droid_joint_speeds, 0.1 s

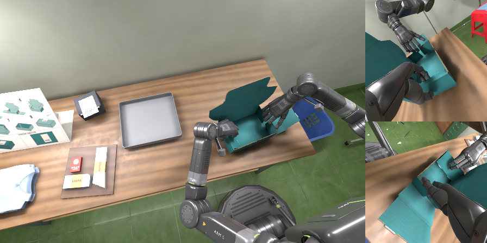R joints 61 33 -50 90 77 -94 -56, 489 -157 68, 10 -26 -96, -18 95 -27, 0, tips 65 96 79, 24 82 106, 5 84 111, -14 78 106, -32 69 91. L joints 45 31 -34 92 84 -81 -50, 479 111 56, 1 -15 -99, -6 99 -15, 33, tips 15 -23 125, 24 -70 126, 7 -72 125, -10 -40 66, -22 -39 60. Torso joints 254. Base. Camera 245 412 910, 41 -14 -90, -36 -93 -3

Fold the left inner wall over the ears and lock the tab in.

[0.00, 0.00, 0.00, -0.01, 0.00, 0.00, 0.00, 1.00, 0.000, 0.000, 0.000, 0.000, 0.000, 0.000, 0.000, 0.000, 0.000, 0.000, 0.000, 0.000, 0.000, 0.000, 0.000, 0.06, 0.09, -0.14, 0.01, 0.10, 0.11, 0.01, 0.78, 0.005, -0.044, -0.011, -0.009, -0.003, -0.009, 0.000, 0.023, -0.005, 0.000, 0.000, 0.000, 0.000, 0.000, 0.000, 0.001, 0.000, 0.000, 0.00]
